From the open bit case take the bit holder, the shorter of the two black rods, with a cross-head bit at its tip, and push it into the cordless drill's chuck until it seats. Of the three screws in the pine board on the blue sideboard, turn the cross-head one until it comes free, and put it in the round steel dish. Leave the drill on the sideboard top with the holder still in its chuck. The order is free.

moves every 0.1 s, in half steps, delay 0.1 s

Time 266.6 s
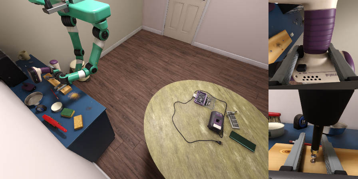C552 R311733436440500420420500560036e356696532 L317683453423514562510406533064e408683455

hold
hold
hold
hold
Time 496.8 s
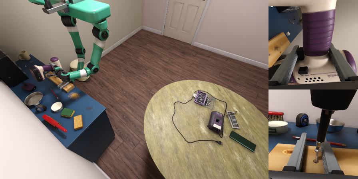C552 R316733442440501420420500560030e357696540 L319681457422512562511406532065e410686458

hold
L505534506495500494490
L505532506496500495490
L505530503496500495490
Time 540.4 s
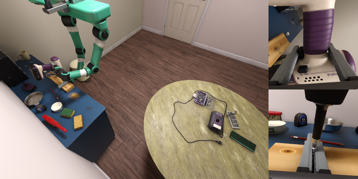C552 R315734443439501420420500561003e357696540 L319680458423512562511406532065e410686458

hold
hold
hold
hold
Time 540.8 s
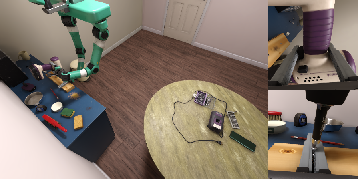C552 R315734443439500420420500561003e357696540 L319680458423512562511406532065e410686458

hold
hold
hold
hold
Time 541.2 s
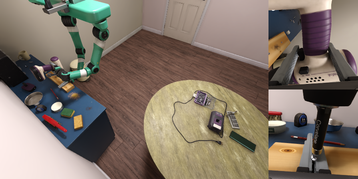C552 R315734443439500420420500561003e357696539 L319681458423513562509405531064e410686459

R499498498
hold
hold
hold
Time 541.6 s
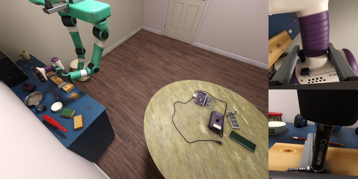C552 R315733443439499420420500561002e357696539 L319684459423515562508406532064e411687459

hold
hold
hold
hold
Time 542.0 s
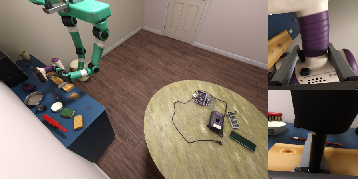C552 R315733443440499420420500560001e357696539 L319684459423515562508406533064e411687459

hold
hold
hold
hold
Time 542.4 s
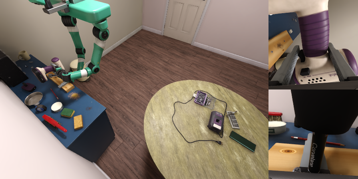C552 R315733443440500420420500560001e357696540 L319684459423515562508406533064e411687459

hold
hold
hold
hold
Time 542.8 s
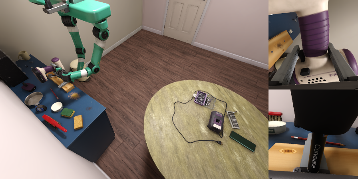C552 R315733443440500420420500560001e357696540 L319684459423515562509406533064e411687459

hold
hold
hold
hold
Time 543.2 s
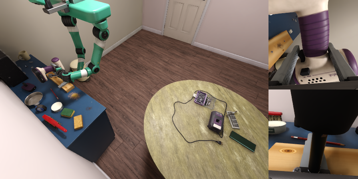C552 R315733443440500420420500560001e357696540 L319684459423515562508406533064e411687459

hold
hold
hold
hold
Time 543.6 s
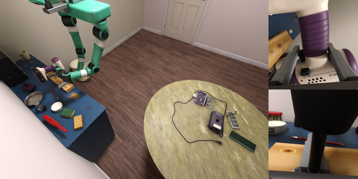C552 R315733443440500420420500560001e357696540 L319684459423515562509406533064e411687459

hold
hold
hold
hold
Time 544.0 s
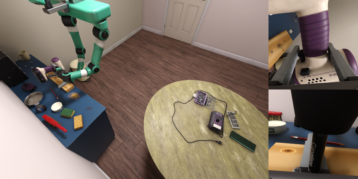C552 R315733443440500420420500560001e357696540 L319684459423515562509406533064e411687459

hold
hold
hold
hold
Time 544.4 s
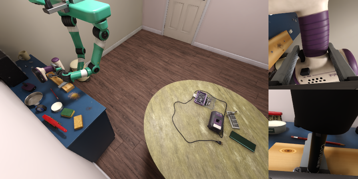C552 R315733443440500420420500560001e357696540 L319684459423515562509406533064e411687459

hold
hold
hold
hold
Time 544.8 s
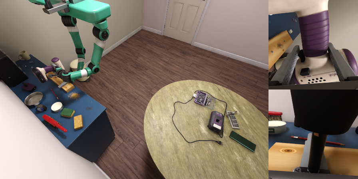C552 R315733443440500420420500560001e357696540 L319684459423515562509406533064e411687459

hold
hold
hold
hold
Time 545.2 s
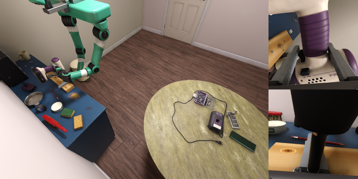C552 R315733443440500420420500560001e357696540 L319684459423515562509406533064e411687459

hold
hold
hold
hold
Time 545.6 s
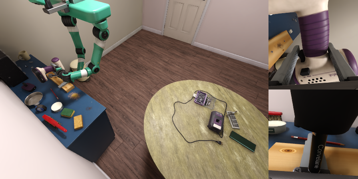C552 R315733443440500420420500560001e357696540 L319684459423515562509406533064e411687459

hold
hold
L499500498500500500500
hold
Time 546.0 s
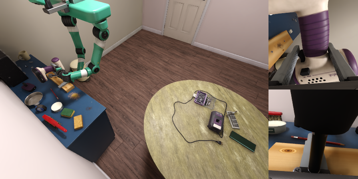C552 R315734443440500420420500560001e357696540 L319684459423515562509406533064e411687459

hold
hold
hold
hold
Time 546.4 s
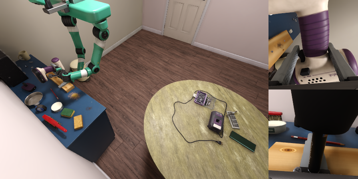C552 R315734443440500420420500560001e357696539 L319685459423515562508406532064e411687459

hold
hold
hold
hold
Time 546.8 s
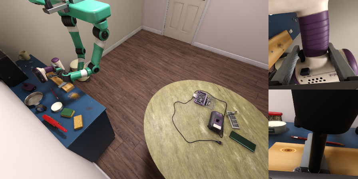C552 R315734443440499420420500560001e357696539 L319685459423515562508406532064e411687459

hold
hold
hold
hold
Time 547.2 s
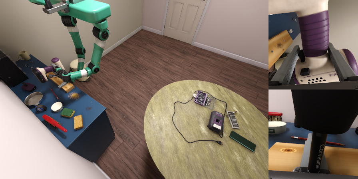C552 R315733443440499420420500560001e357696539 L319685459423515562508406532064e411687459

hold
hold
hold
hold
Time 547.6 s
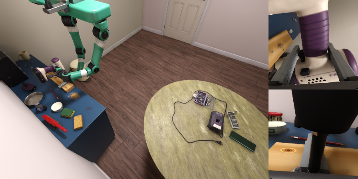C552 R315733443440499420420500560001e357696539 L319685459423515562508406532064e411687459

hold
hold
hold
hold
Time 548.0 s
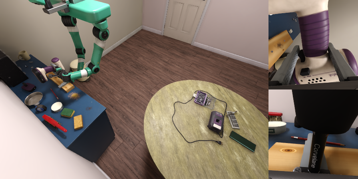C552 R315733443440499420420500560001e357696539 L319685459423515562508406532064e411687459

hold
hold
hold
hold
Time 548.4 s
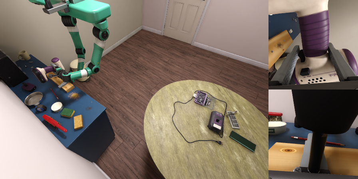C552 R315733443440499420420500560001e357696539 L319685459423515562508406532064e411687459

hold
hold
L500496500
L500492500
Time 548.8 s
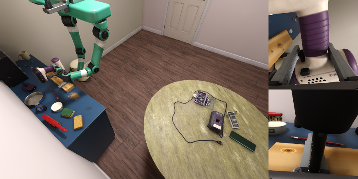C552 R315733443440499420420500560001e357696539 L319685459423515562508406532064e411687459

L500488500
L499480498
L499470498
L498462497
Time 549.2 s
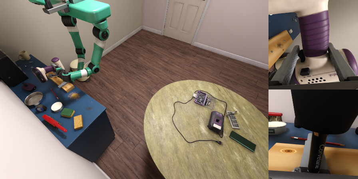C552 R315733443440499420420500560001e357696539 L320684459423515562508406533064e411687459

L496460495
L495460494
L494464489
hold
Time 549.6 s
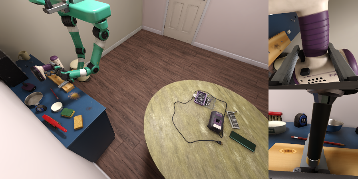C552 R315733443440500420420500560001e357696540 L319679459423515562507406532064e409686458

hold
hold
hold
hold
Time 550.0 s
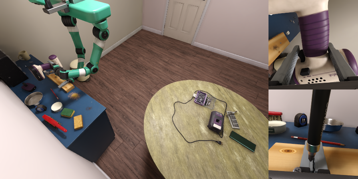C552 R315733443440500420420500560001e357696540 L319676458423515562508406532064e408685457

hold
L499494498498500504500
hold
hold
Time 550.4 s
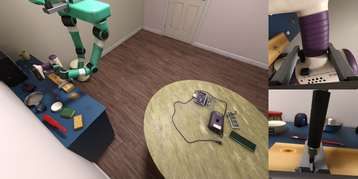C552 R315734443440500420420500560001e357696540 L319676458423515562508406532064e408685457

hold
hold
hold
hold
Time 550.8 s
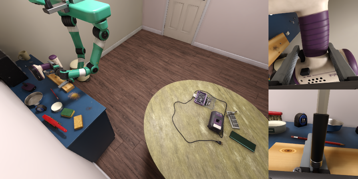C552 R315734443440500420420500560001e357696540 L319676458423515562508406532064e409685457

hold
hold
hold
hold
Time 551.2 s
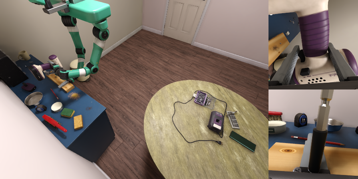C552 R315734443440500420420500560001e357696540 L319676458423515562508406532064e409685457

hold
hold
hold
hold
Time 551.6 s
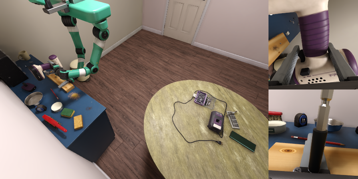C552 R315734443440500420420500560001e357696540 L319676458423515562508406532064e409685457

hold
L499496498
L499500498
L498504497
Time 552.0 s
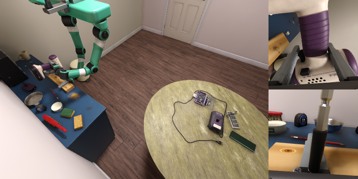C552 R315734443440500420420500560001e357696540 L319676458423515562508406532064e409685457

L498508497
L498508497
L498508497
L499506498
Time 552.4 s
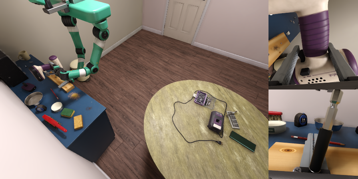C552 R315734443440500420420500560001e357696539 L318678458423514562508406532064e409685457

L499506498
L499502498
hold
hold
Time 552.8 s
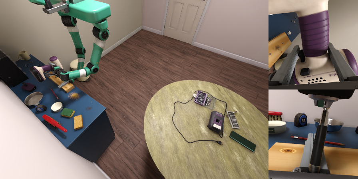C552 R315734443440500420420500560001e357696540 L318680457423515562508406532064e409685457

hold
hold
hold
hold
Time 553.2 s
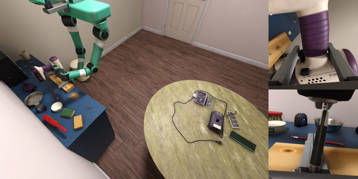C552 R315734443440500420420500560001e357696540 L318680457423515562508406532064e409685457

hold
hold
hold
hold
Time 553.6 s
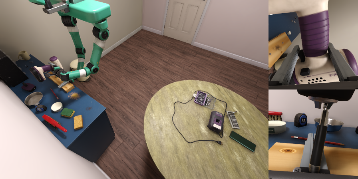C552 R315734443440500420420500560001e357696540 L318680457423515562508406532064e409685457

hold
hold
hold
hold
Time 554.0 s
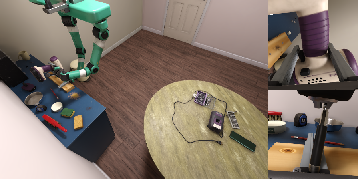C552 R315734443440500420420500560001e357696540 L318680457423515562508406532064e409685457

hold
hold
L499498498
L499502498
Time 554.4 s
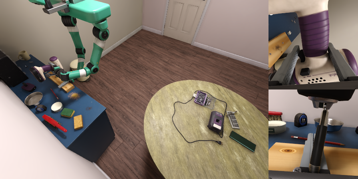C552 R315734443440500420420500560001e357696540 L318680457423515562508406532064e409685457

L499508498
L499510498
L499512498
L499512498
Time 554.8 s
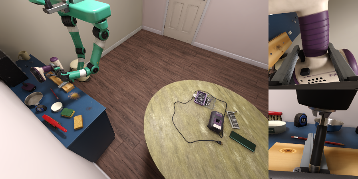C552 R315734443440500420420500560001e357696540 L318682457423514562509406532064e409685458

L500512500
L502516503498500501516
L505518506
L506516508
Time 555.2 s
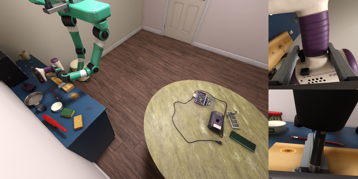C552 R315734443440500420420500560001e357696540 L318685458423514562509406532064e410686458

L506512508
L506512508
L504504505
L502506503
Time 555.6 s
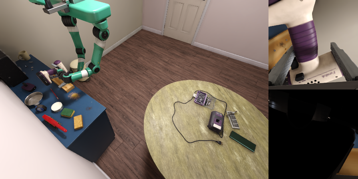C552 R316734443440500420420500560001e357696539 L320688459423515562508406533080e411687460

L502506503
hold
hold
hold
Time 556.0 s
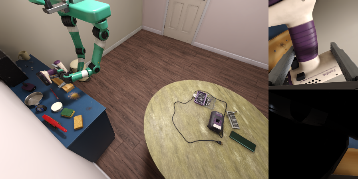C552 R315734443440499420420500560001e357696539 L319689459423514562509406533080e412687460

hold
hold
hold
L504502502500500497494
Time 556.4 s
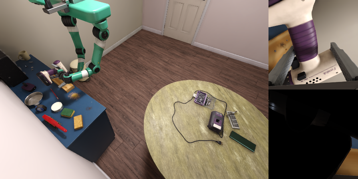C552 R315733443440498420420500560001e357696539 L320689459423514562509406533080e412688460

hold
L503504500
L501502502
L501502502502502499493
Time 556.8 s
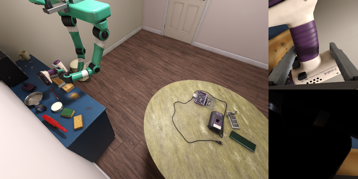C552 R316733443440498420420500560001e357696539 L320689459423515561509406533076e412688460

L501502502
L500502500500502500492
L502504499
L500504497500500500492
